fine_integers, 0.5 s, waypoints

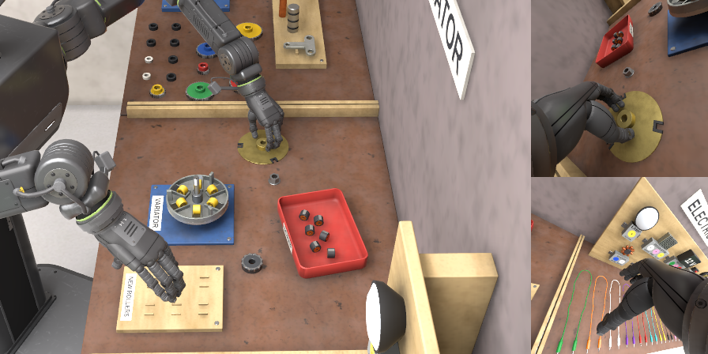R 561 -306 342, 0 0 -100, 100 0 0, 81, tips 13 -10 103, 18 89 104, 3 90 105, -11 90 102, -24 88 86. L 464 354 22, 0 0 -100, -91 43 0, 39, tips 12 -13 105, 20 -65 105, 5 -65 105, -9 -33 55, -18 -32 50. Base. Camera 979 -905 1235, -27 66 -70, 92 39 1
56102,-30635,34187,-22217,-22197,47,8060,1255,-1036,10329,1775,8899,10427,330,8962,10528,-1055,8989,10218,-2367,8784,8576,46397,35412,2200,-16840,26520,-3,3923,1244,-1321,10467,1993,-6493,10531,530,-6516,10518,-862,-3331,5502,-1818,-3241,5012,0,0,0

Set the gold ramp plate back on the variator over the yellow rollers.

56083,-30629,34198,-22218,-22197,31,8060,1252,-1034,10329,1776,8898,10428,330,8961,10528,-1056,8989,10218,-2367,8783,8577,46353,35418,1698,-16831,26508,1,3235,1244,-1821,10467,1993,-5993,10531,530,-6016,10518,-872,-3391,5538,-1791,-3232,5013,1,-7,0
